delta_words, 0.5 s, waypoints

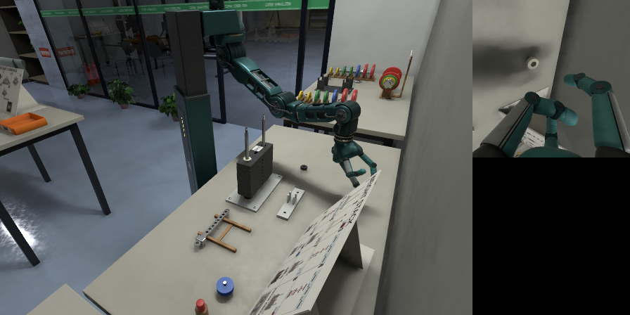R 387 535 694, 32 73 -60, 34 -68 -65, 47, tips 0 30 106, 29 17 153, -29 16 153. Base. Camera 636, -2 51 86, 100 4 0

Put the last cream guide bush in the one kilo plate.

R down 32 away 1 close 1t500500500i501500500m500500500 B500500500
